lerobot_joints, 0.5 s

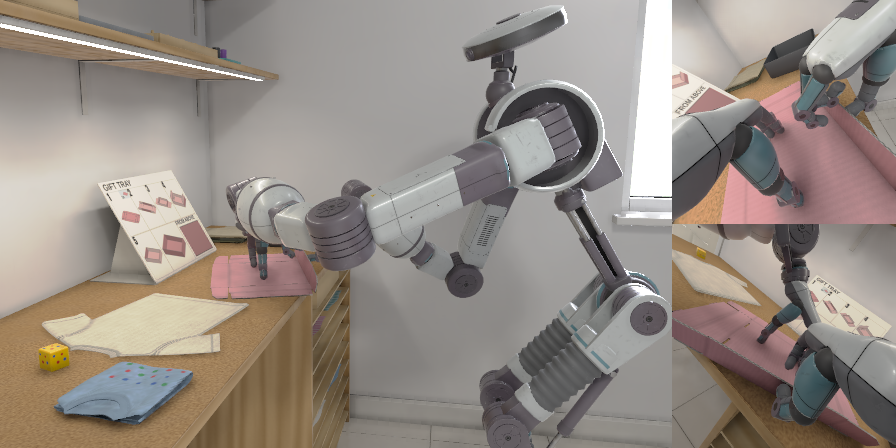R joints 42 17 -16 127 17 -78 8, 674 -95 35, 27 10 -96, 90 33 29, 17, tips 24 32 133, 26 83 135, 8 54 93. L joints 95 29 -70 87 84 -60 -18, 772 -47 23, -9 -6 -99, -36 93 -2, 107, tips 21 4 154, 30 -122 155, 4 -124 153. Torso joints 392. Base. Camera 309 1510 428, 16 -97 -17, -99 -16 0
{"right_j1.pos": 41.9, "right_j2.pos": 16.9, "right_j3.pos": -15.7, "right_j4.pos": 127.1, "right_j5.pos": 17.4, "right_j6.pos": -77.8, "right_j7.pos": 7.9, "right_grip.pos": 14, "right_thumb_x.pos": 24.3, "right_thumb_y.pos": 31.9, "right_thumb_z.pos": 133.3, "right_index_x.pos": 25.7, "right_index_y.pos": 83.5, "right_index_z.pos": 135.2, "right_middle_x.pos": 8.3, "right_middle_y.pos": 54.2, "right_middle_z.pos": 92.8, "left_j1.pos": 94.8, "left_j2.pos": 28.8, "left_j3.pos": -70.4, "left_j4.pos": 86.5, "left_j5.pos": 84.1, "left_j6.pos": -59.7, "left_j7.pos": -17.8, "left_grip.pos": 90, "left_thumb_x.pos": 20.7, "left_thumb_y.pos": 3.8, "left_thumb_z.pos": 153.7, "left_index_x.pos": 29.5, "left_index_y.pos": -122.3, "left_index_z.pos": 155.2, "left_middle_x.pos": 4.2, "left_middle_y.pos": -124.4, "left_middle_z.pos": 153.2, "t1.pos": 392.0, "forward.pos": 0.0, "left.pos": 0.0, "turn_left.pos": 0.0}

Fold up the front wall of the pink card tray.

{"right_j1.pos": 45.5, "right_j2.pos": 15.9, "right_j3.pos": -16.9, "right_j4.pos": 123.1, "right_j5.pos": 17.4, "right_j6.pos": -79.7, "right_j7.pos": 7.7, "right_grip.pos": 12, "right_thumb_x.pos": 23.7, "right_thumb_y.pos": 33.7, "right_thumb_z.pos": 133.4, "right_index_x.pos": 25.7, "right_index_y.pos": 82.9, "right_index_z.pos": 135.3, "right_middle_x.pos": 8.3, "right_middle_y.pos": 53.9, "right_middle_z.pos": 92.0, "left_j1.pos": 94.5, "left_j2.pos": 27.3, "left_j3.pos": -69.7, "left_j4.pos": 82.4, "left_j5.pos": 88.9, "left_j6.pos": -62.9, "left_j7.pos": -20.0, "left_grip.pos": 91, "left_thumb_x.pos": 21.2, "left_thumb_y.pos": 6.3, "left_thumb_z.pos": 153.7, "left_index_x.pos": 29.5, "left_index_y.pos": -122.1, "left_index_z.pos": 155.3, "left_middle_x.pos": 5.3, "left_middle_y.pos": -122.5, "left_middle_z.pos": 154.3, "t1.pos": 391.6, "forward.pos": 0.0, "left.pos": 0.0, "turn_left.pos": 0.0}
